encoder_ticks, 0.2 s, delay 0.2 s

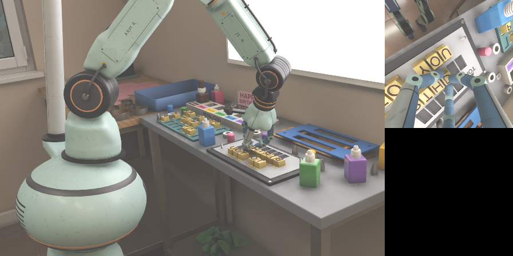R joints 31 29 112 35 53 -86, 371 -127 37, 0 45 -89, 88 42 22, 15, tips 0 -20 147, 6 4 142, -17 11 147. Torso joints 259. Base. Camera -303 -1029 471, 45 84 -31, 86 -50 -9
2405,2372,3321,2448,2648,1067,15,0,-20,147,6,4,142,-17,11,147,259,0,0,2048

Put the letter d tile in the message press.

2404,2373,3321,2447,2647,1067,18,0,-22,147,8,6,142,-19,11,147,259,0,0,2048
